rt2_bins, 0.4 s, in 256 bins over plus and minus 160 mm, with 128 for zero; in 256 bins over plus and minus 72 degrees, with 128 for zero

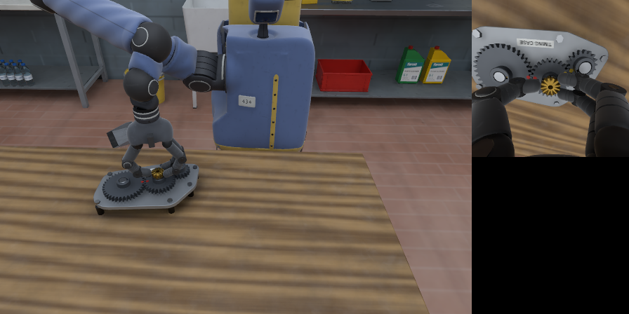R 633 -269 935, 0 1 -100, -32 95 1, 28, tips 0 -28 158, 15 22 160, -15 23 160. Base. Camera 1334 2 1546, -79 -7 -61, -8 100 0

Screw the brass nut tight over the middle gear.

0 128 128 157 128 128 128 177 128 123 128 128 136 128 128 136 127 128 128 128
